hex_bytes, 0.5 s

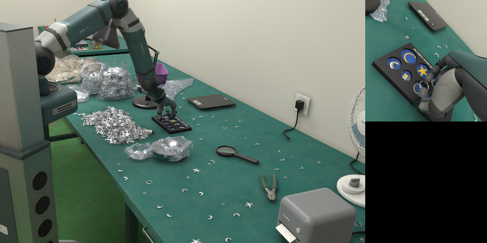R -41 691 1648, -3 100 3, 79 0 61, 8, tips 18 30 106, 18 61 108, 6 44 67. Base. Camera 715, 2 39 92, 100 -5 0

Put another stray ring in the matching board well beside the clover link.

8097F88A78078097F6F12800800800800800800800800800800800800
